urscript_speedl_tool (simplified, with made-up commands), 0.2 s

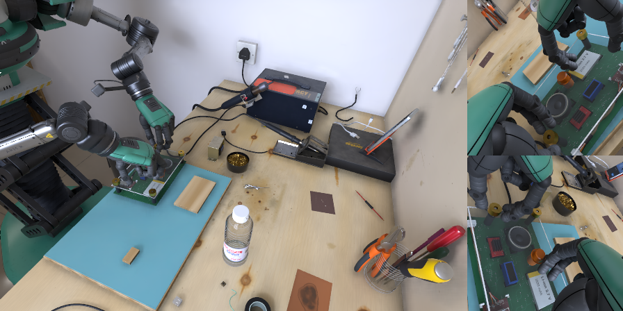R -194 497 492, 0 100 -1, 89 0 46, 47, tips 15 16 124, 24 78 125, 6 78 125, -10 41 65, -22 40 58. L -185 495 624, 0 100 -1, -79 0 62, 20, tips 15 -29 124, 23 -64 126, 6 -64 125, -9 -40 66, -21 -39 60. Base. Camera 558, 5 64 77, 100 -7 0

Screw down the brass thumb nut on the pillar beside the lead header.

right: speedl(in_tool([0.000, 0.000, 0.000, 0.00, 0.00, 0.00]), a=5)
right: rq_move(127)
right: set_thumb([0.000, 0.000, 0.000])
right: set_index([0.000, 0.000, 0.000])
right: set_middle([0.000, 0.000, 0.000])
right: set_ring([0.000, 0.000, 0.000])
right: set_little([0.000, 0.000, 0.000])
left: speedl(in_tool([-0.001, 0.000, 0.002, 0.00, 0.00, 0.00]), a=5)
left: rq_move(229)
left: set_thumb([-0.002, -0.023, -0.001])
left: set_index([0.000, 0.022, -0.002])
left: set_middle([0.001, 0.021, 0.000])
left: set_ring([0.000, 0.000, 0.000])
left: set_little([0.000, 0.000, 0.000])
set_base([0.000, 0.000, 0.00])
